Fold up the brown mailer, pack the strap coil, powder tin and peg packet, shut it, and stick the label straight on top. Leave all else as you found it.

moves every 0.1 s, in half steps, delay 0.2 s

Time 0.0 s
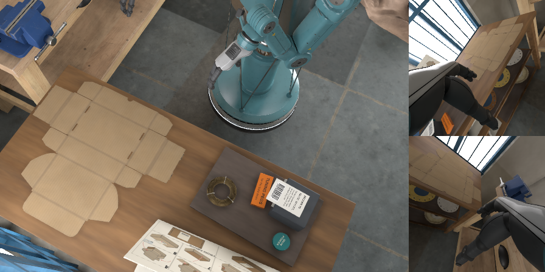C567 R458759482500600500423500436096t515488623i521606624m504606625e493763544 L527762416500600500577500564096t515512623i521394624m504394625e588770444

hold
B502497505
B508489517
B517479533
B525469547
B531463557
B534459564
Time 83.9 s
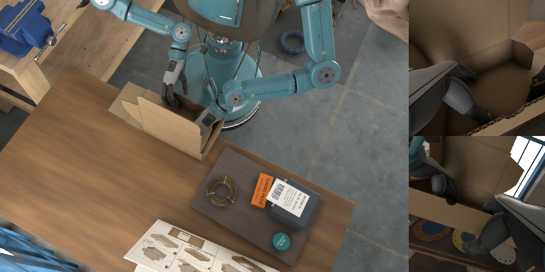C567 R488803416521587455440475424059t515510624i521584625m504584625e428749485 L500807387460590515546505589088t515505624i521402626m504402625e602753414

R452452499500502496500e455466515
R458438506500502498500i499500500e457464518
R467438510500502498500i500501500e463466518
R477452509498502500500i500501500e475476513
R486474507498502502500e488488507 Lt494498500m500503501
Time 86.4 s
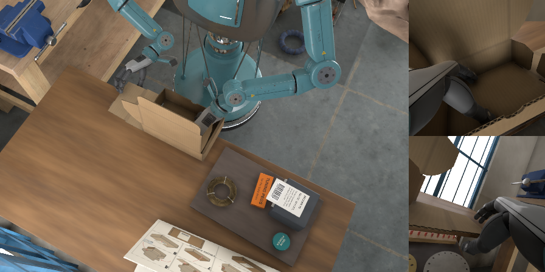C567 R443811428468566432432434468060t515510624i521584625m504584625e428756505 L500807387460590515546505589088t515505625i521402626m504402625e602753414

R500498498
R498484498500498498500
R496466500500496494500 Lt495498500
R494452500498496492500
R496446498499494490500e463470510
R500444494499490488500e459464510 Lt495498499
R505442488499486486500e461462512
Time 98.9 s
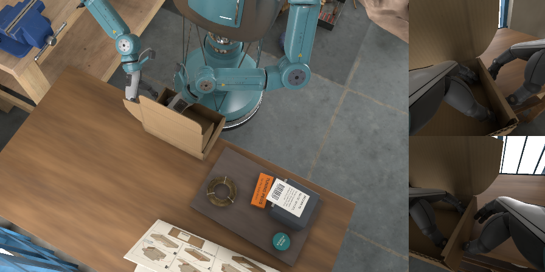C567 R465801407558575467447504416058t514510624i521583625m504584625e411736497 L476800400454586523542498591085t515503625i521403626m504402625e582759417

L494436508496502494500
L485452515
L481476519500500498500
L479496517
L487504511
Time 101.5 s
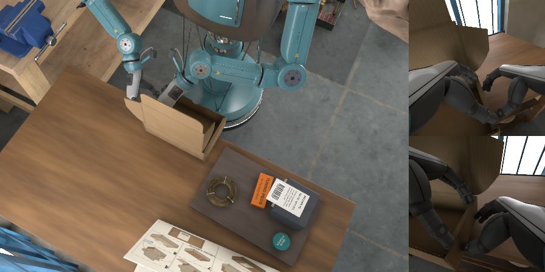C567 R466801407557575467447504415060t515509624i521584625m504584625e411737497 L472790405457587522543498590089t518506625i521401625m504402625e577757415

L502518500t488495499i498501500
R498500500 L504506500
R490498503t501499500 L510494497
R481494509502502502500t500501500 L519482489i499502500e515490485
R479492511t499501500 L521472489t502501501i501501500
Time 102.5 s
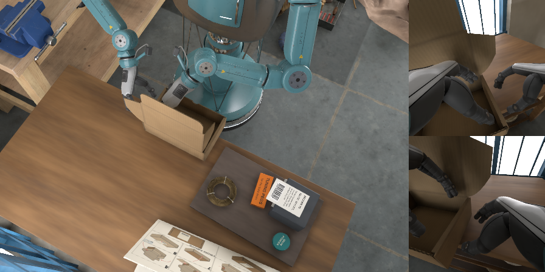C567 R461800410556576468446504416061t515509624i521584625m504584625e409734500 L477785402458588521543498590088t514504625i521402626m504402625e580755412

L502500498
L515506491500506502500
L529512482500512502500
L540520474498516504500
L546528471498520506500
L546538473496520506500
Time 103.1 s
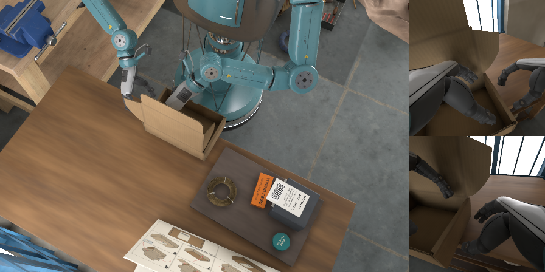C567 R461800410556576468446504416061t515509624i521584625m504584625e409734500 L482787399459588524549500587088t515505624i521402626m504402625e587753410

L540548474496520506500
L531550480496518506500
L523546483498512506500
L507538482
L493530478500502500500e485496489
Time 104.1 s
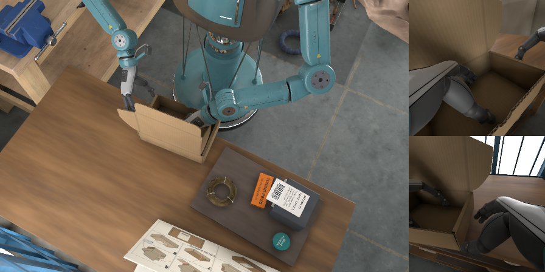C567 R461800410556576468446504416061t515509624i521584625m504584625e409734500 L488803385458586528564506577088t515505624i521402626m504402625e593747405

L476500461
L478500461
L482500465
L491500475
L505500488
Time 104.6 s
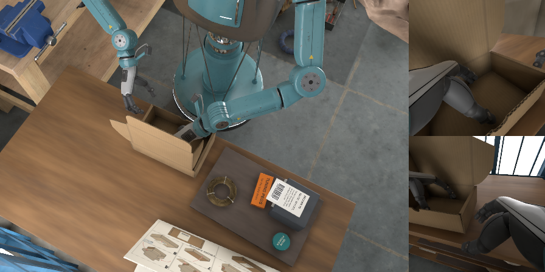C567 R461800410556576468446504416061t515509624i521584625m504584625e409734500 L482803374458586528564506577088t515505624i521402626m504402625e585744400

L518500497
L526500500
L518500501
hold
hold
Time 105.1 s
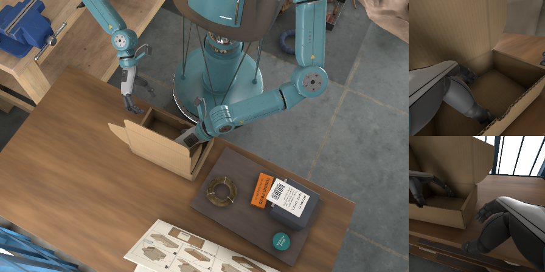C567 R461800410556576468446504416061t515509624i521584625m504584625e409734500 L486803373458587528563506577088t515505624i521402626m504402625e588743400

hold
R488492491496502502500 L498510498500496500500
R475482481490506503500 L494520498500492500500
R458470467486510505500 L496528500500494500500
R446462457482512507500e496494502 L500528498
R441454448480512507500 L500518500
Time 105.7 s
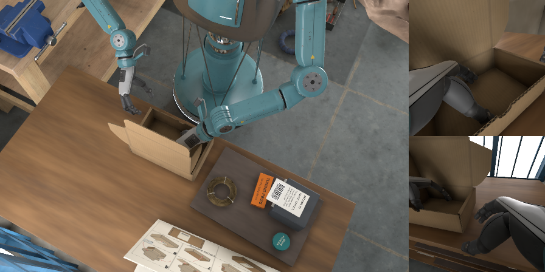C567 R457797407554575463444499417061t515509624i521584625m504584625e408734501 L485805372457586527561506579088t515505624i521402626m504402625e586745402

R441450444480512507500 Lt500498500
R443450439482512507500
R452452437484510507500 Lm499499500
R465458442486508505500 L502514502t499497501
R479468453490506503500 Lm498499500
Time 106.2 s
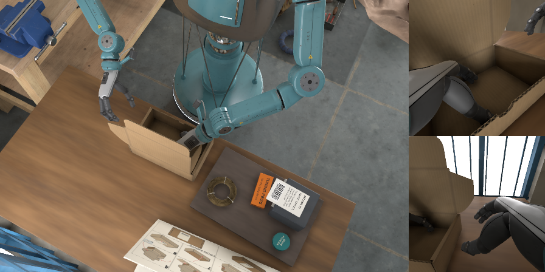C567 R442784391544570444436482426060t515509624i521584625m504584625e409733498 L485807372457586526561506579090t516507624i521402626m505402625e586745402

R500482468e505498476 Lt498496501
R519492481498502500500e507500480
R537496486e511508481
R550498493e515514483 Lt498495501
R555502513500502502500e512518497
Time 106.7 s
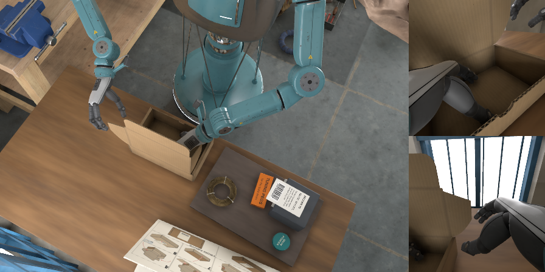C567 R441777382541567438434476429061t515509624i521585625m504584625e411733492 L485807372457586526561506579089t516506624i521402626m505402625e585745402

R552506531500504504500e510520509 Lm498499501
R558506531502506504500e514524503
R567502518502506504500i500497500m500498500e523526487 Lt498494500
R568500494500506504500e532524470 L502514502500498500500
R564496472498504502500i501494501
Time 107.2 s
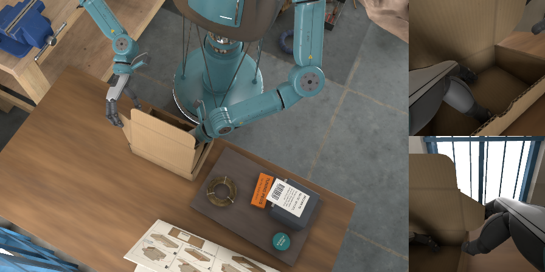C567 R455778386536569437431474432063t515509624i520588625m504585625e415739491 L485807372457586526561506579089t516506624i521402626m504402625e586745402

R551494457498502502500i501494501 Lt498493501
R541496448498502502500i502494501 Lm498499500
R525498445498502502500i502496500
R513500447498500502500e526496459
R507500454i501500500e520492465 L502516502t497497501
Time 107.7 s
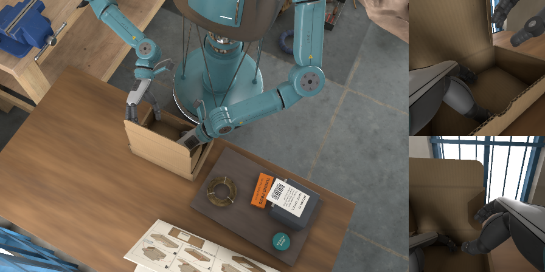C567 R468777378532568434429471436059t515509624i521582626m504584625e426744480 L485807372457586526560506579087t516503624i521402626m504402625e586745402

R504502462498500502500i500502500e518496473
R501502478i500503500m500501500 Lt496499500
Ri499503500
Lt496500499
Ri499502500 Lt495501500
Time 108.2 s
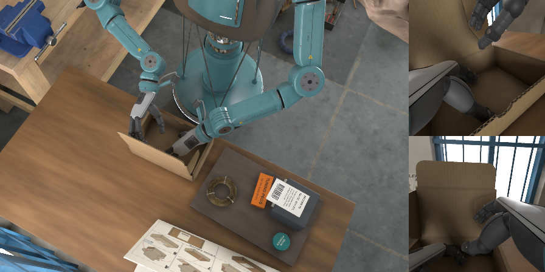C567 R470777369531568433429469436059t515509624i522582626m504583625e429743474 L485807372457586526560506579085t516502625i521402626m504402625e586746402

Ri500502500 Lt495501500
Ri500503499 Lt495502499m499498500
Rm501502500 Lt495502499
Rm501502501 Lt495503499m500498500
R500500500i500502500
R499500516502500498500
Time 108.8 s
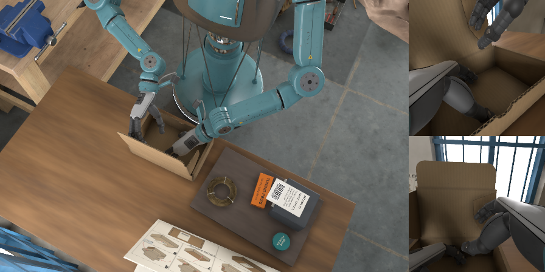C567 R470777369531568433429469436060t515509624i521584625m504584625e429743474 L485807372456586526560506580086t516502625i521402626m503402625e586746402

R496502538i500501501 Lt494503499
R491502556502498498500 Lt494504499
R490502566502498498500m499499499
R486504571504496498500e463494554
R484506573504496498500e461490556 Lt494505498
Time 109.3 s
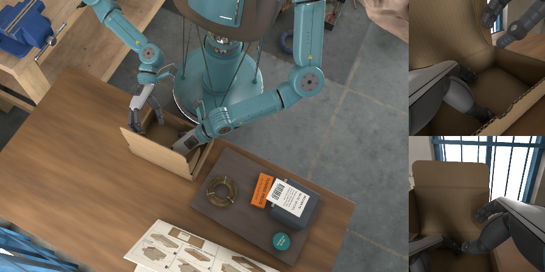C567 R468777380532568434429471435061t515509624i521585626m505585626e424744482 L484807372456586526560506580086t516503625i521402626m504401625e585746402

R484500575i500499500e462490560
R486496575e466490560 Lt494505498
R490492562500498500500
R496492542
R499496520 Lt494501499m500500501
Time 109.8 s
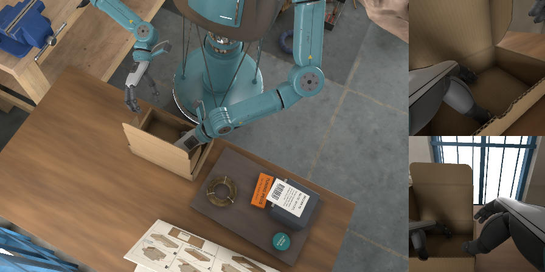C567 R464776400534569436431473434060t515509624i521585626m504584625e414741497 L485807372456586526560506580090t515507624i521402626m504401625e585745402

hold
Lt495498500
hold
Lt495496501
Lt496496501
Lt496495501m499501500
R498502498 Lt496494501
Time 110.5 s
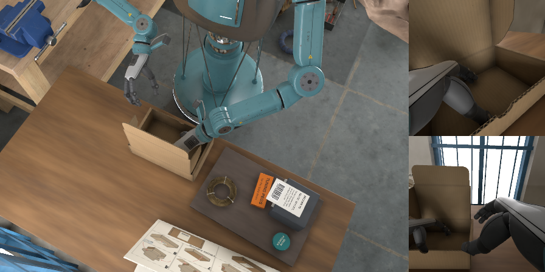C567 R464776402534569436431473433060t515509624i521585626m504584625e413741500 L485807372456586526560506580092t514508624i521402626m504401625e585746402

hold
Lt496493501
hold
Lt497492501m499502500
R498494492500500504500t500494500i500505500m500506500
R497482482497500514500t500489500i500511500m500512500 Lt497491501m499503500
R496468472495502524500t500484500i500515500m500516500
R496458464492502530500t500484499i500513499m500516500 Lt497490501m499504501
R496452460492502534500i500509498
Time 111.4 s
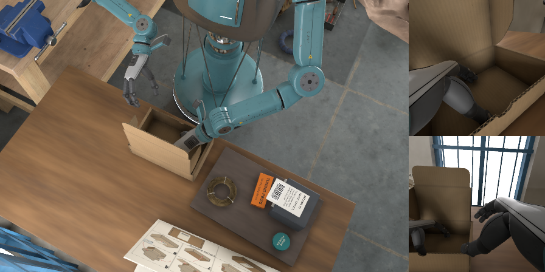C567 R464773400529570435433467434077t515501625i521593626m504593625e414740496 L485807372457586526560506580092t514507624i521402626m504400625e585745402

R500450460492502534500e507484450 Lm499505501
R502446458492500534500 Lt498490502
R503444456492500534500
R501444456492502534500 Lt497490501m499505500
R501448454492502534500
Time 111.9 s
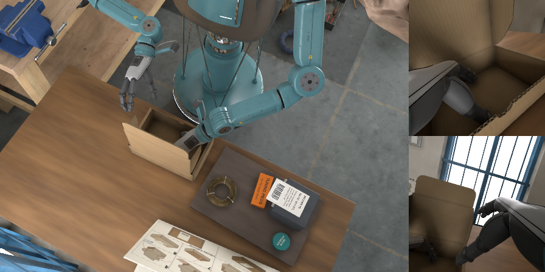C567 R463759389507571429446443438096t515488623i521605624m504606625e417736483 L485807372457586526560506580089t515505624i521402626m504401625e586745402

R501456450492502536500e517476451 Lm499504500
R501464448490502535500e519476453 Lt497495501
R503476446490502533500e523482457 Lt497497501
R505490444492500534500
R507500448492500532500 Lt496499500m499501501
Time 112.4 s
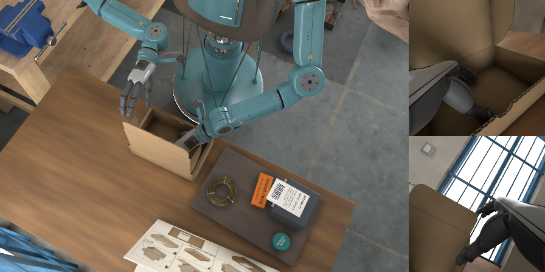C567 R462746376483563424467424445096t515488623i521606624m504606625e422731471 L485807372457586526560506579083t516501625i521402626m504403625e585745402

R506508458495502524500
R506510472497500516500 Lt496500500
R503504486 Lt496501499m499500500
Lm499499500
Lt495502499
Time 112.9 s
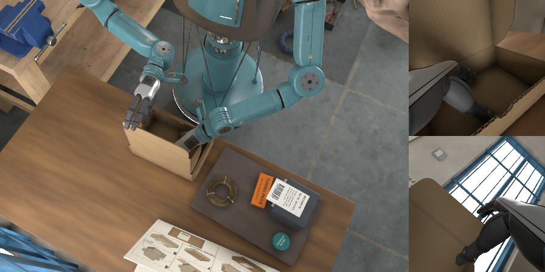C567 R464747365470553421485415449096t515488623i521606624m504606625e428731464 L485806372457586526560506580083t516501625i521402626m504404626e585745402

R498502500 Lt495503499m500498500
hold
Lt495504499m500497500
R498502500
Lt495505499m499497500
hold
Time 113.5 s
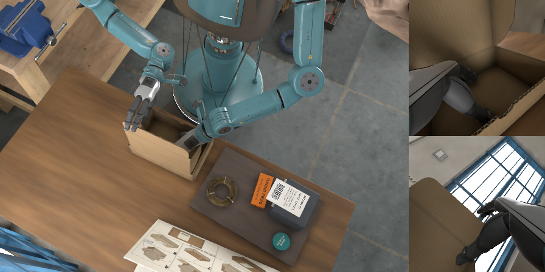C567 R463747365470553421485415449096t515488623i521606624m504606625e428731465 L485807372457586526560506580084t516502625i521402626m504403625e585745402

Lt495506498
hold
Lt495507498
hold
Lt495507499
hold
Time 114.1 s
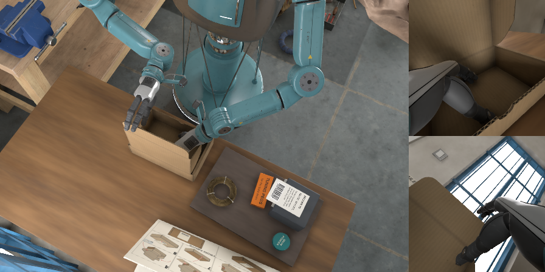C567 R463747365470553421485415449096t515488623i521606624m504606625e428731465 L484807372456586526560506580087t515504624i521402626m504401625e585745402

R500502498 Lt495505498
R496508492 Lm500499500
R491514483 Lt495501499
R486520473504500498500 Lt496499500
R482524467506500498500e511494487 Lt496497500
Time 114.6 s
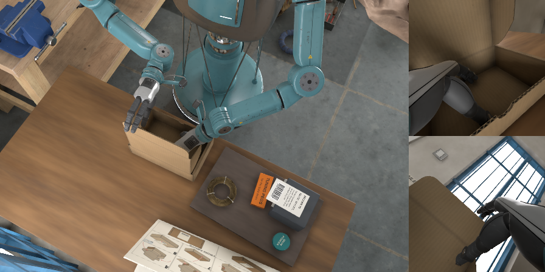C567 R463748363470553421485415449096t515488623i521606624m504606625e429731464 L485807372456586526560506580094t514510623i521402626m504401625e585746402

R480526463506500498500e513492485 Lt496496501
R482526461506500498500e517496485 Lt497495501m499500501
R482528463e519502485 Lt497494501m499501501
R482530465 Lt497493501
R486542473492500504500 Lt497492501
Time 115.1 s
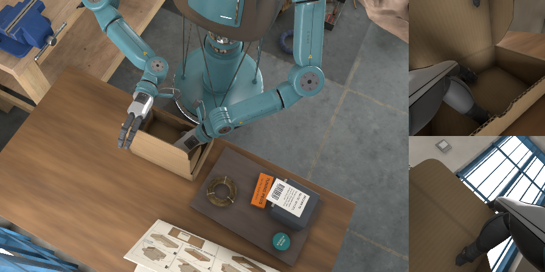C567 R458754354470557423483418445096t515487623i521608623m504606625e433730461 L485807372457586526560506580094t514509623i521402626m504400625e585745402

R491556483484500507500i500495502 Lm499503500
R498566504477500509500 Lt498491501
R505566520475498511500i500490504 Lm499504500
R510550527479498509500i500492503 Lt498489502
R510546529490500505500i500494502 Lm499504501
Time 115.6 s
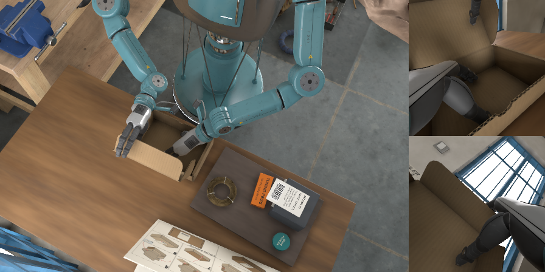C567 R457763352468544416488410458096t515488623i521607623m504606625e440737460 L485807372457586526560506580092t515508623i521402626m504400625e586745402

R509542525 Lt497490502m499505501
R507538518
R505526512
Lt497492501
Lm499504500
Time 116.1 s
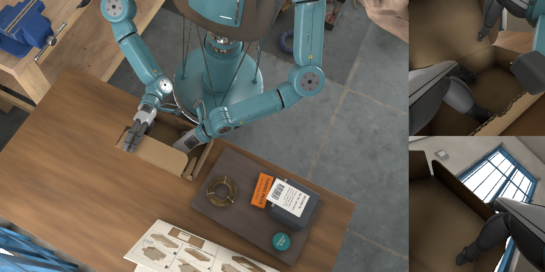C567 R459771357467538414490408463096t515488623i522608623m504609625e443743463 L485807372457586526560506580087t515504625i521402626m504401626e585745402

Ri499491502m501496501
Ri499490503m501495501 Lt496496500
Ri499489503 Lt496498500
R500502500504500498500i499487504m501494501e490492497 Lt496499500
R500482502506500498500i499485504 Lt495500500
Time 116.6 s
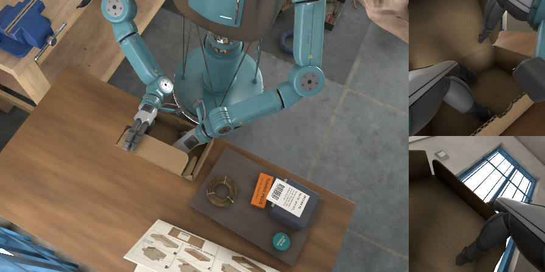C567 R459771357467538414490408463096t515488623i521609623m504609624e444743463 L485807372457586526560506580083t516500625i521402626m504402625e585745402

R502462506510500495500i500484504m501494501 Lt495501499m500502500
R503442514515500491500i500487503m500499501 Lt495502499
R505432524517500491500i500490502m499502500 Lt494503499
R508434535517498489500i500504500e449468517 Lt494503499m500501501
R509446547517498489500i500513497m500502499e453472519 Lt494504499
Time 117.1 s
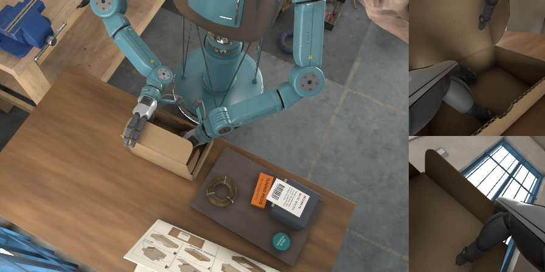C567 R460760361470549418485413454094t515488623i521590628m505604626e433738465 L484807372456586526560506580083t516501625i521402626m504403625e585746402

R511464559515496489500i500514497e456480528 Lt494504499m500500501
R510476567515496489500m500501500e460488534 L504506504t493505499
R508480569515496489500e462490534 L504488504m499499500
R508484565515496489500i500502499e466490532 L504462504t494505499m499499500
R509484559513496491500e472490528 L502432500498500500500t501501500m500498500
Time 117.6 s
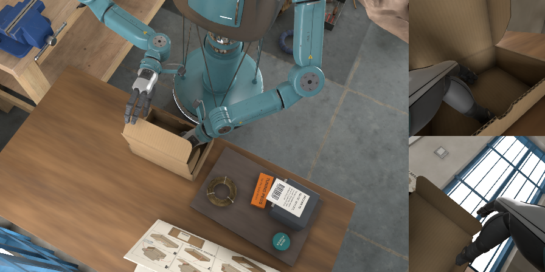C567 R463750377478563425478422441096t515488623i521605624m504607625e421732473 L485806372457587526560506580087t511505624i521402626m504403626e586745402

R503488546510496493500e479490523 L508414498496500498500t505499501
R496494528 L514404499496500498500e531462476
R483498511504496498500 L526402500492498496500t503498500m500500499e537458478
R464498498506494500500 L540406502490496493500
R440496497508490502500 L554414507488494491500
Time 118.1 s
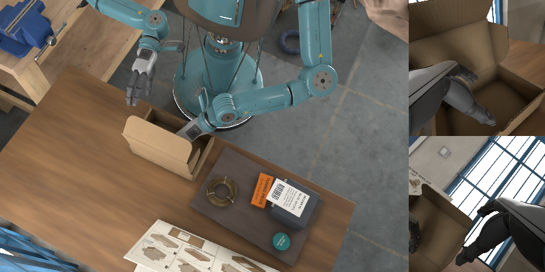C567 R463748387485570430476429434096t515488623i521606624m504607625e415730479 L488783372459588522559508580088t515505625i521402626m504402626e594737398

R418496503510486503500 L570426510489494489500
R407490515512482503500e444438575 L580440511489492489500
R409484523514482505500e449432577 L584454505489490489500
R424484526512484503500e466446568 L585468491489490489500
R449488521508488500500e479462551 L582480473489488487500
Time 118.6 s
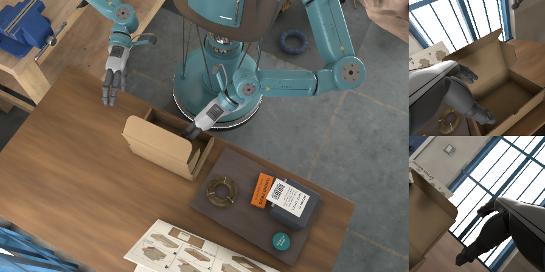C567 R442745390491576436488435425096t515488623i521606624m504607625e402716495 L507764373465593508554512583087t515504624i521402626m504402625e611727398

R471492514504494500500 L581490459487484487500
R488496505 L581498447483482487500
L579506443483482487500
L577510446481480487500
L567508458483482489500
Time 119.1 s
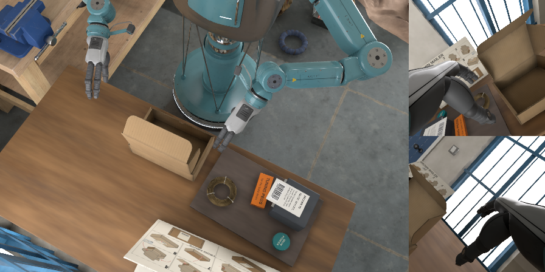C567 R435743393494579438492438422096t515488623i521606624m504607625e399711502 L530762362476597491543519588088t515504624i521402626m504402625e624719403

L548506473486488493500
L529506486492492496500
L512504495496496498500
hold
hold
